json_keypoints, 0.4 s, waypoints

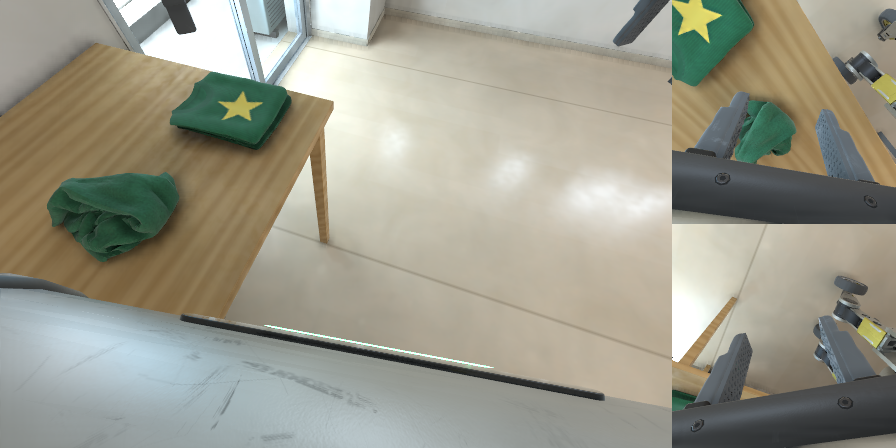R 441 -257 331, 0 0 -100, -87 -50 0, 60. L 438 249 333, 0 0 -100, -86 -50 0, 59. Base. Head 10 62. Camera 103 11 501, 46 8 -88, 17 -99 0
{"right": {"points": [440.8, -257.5, 451.3, 475.2, -237.4, 331.3, 406.0, -277.4, 331.3]}, "left": {"points": [437.9, 248.8, 452.7, 403.8, 229.3, 332.6, 472.4, 269.4, 332.9]}, "base": [0.0, 0.0, 0.000], "head": [0.173, 1.083]}

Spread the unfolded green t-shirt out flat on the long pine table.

{"right": {"points": [440.4, -257.2, 451.4, 474.9, -237.1, 331.4, 405.8, -277.1, 331.4]}, "left": {"points": [438.0, 249.8, 452.7, 403.7, 230.3, 332.6, 472.2, 270.4, 332.8]}, "base": [6.9, 0.9, 0.206], "head": [0.174, 1.082]}
